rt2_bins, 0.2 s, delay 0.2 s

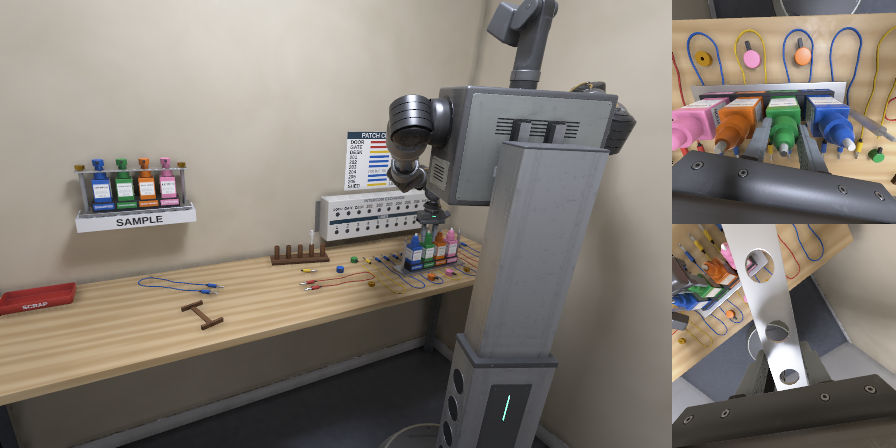R 400 -222 1151, 0 0 -100, 0 -100 0, 43. L 545 -8 937, 0 0 -100, -14 99 0, 35. Base. Camera -844 520 1477, 94 -9 -33, -8 -100 5

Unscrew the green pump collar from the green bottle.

0 128 128 128 128 128 128 178 128 128 128 129 128 129 149 128 128 128
